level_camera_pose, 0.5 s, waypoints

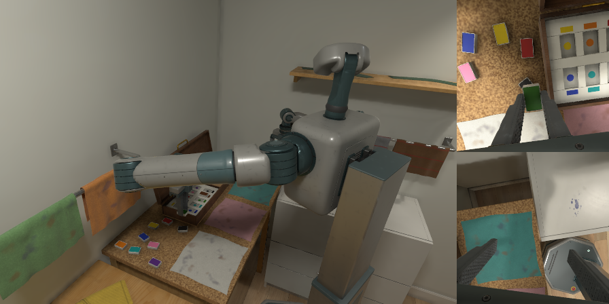R 336 695 1353, 0 100 0, 75 0 -66, 128. L -178 800 983, 0 100 0, 40 0 92, 29. Base. Camera 910, 2 44 90, 100 -4 0
R584674588500600500575500434128 L455700496500600500540500592029 B500500500

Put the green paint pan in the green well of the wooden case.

L468700531499600500540500592027
